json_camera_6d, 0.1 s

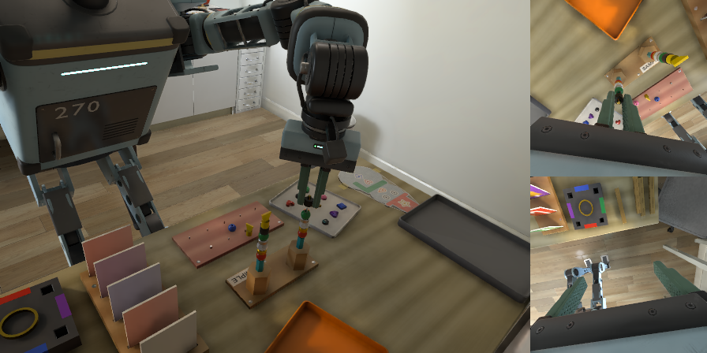R -475 -44 413, -9 83 55, -74 31 -60, 110. L 72 34 597, -10 83 54, -97 -20 13, 14. Base. Camera 507, 9 -83 -55
{"right": {"position": [-0.475, -0.044, 0.413], "rotation": [0.669, 0.458, -0.585, -0.737, 0.310, -0.601], "gripper": 0.110}, "left": {"position": [0.072, 0.034, 0.597], "rotation": [-0.211, 0.517, -0.830, -0.973, -0.196, 0.126], "gripper": 0.014}, "base": [0.000, 0.000, 0.000]}

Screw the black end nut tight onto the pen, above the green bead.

{"right": {"position": [-0.475, -0.044, 0.413], "rotation": [0.669, 0.458, -0.585, -0.737, 0.310, -0.601], "gripper": 0.110}, "left": {"position": [0.071, 0.042, 0.602], "rotation": [-0.212, 0.517, -0.830, -0.972, -0.196, 0.126], "gripper": 0.010}, "base": [0.000, 0.000, 0.000]}
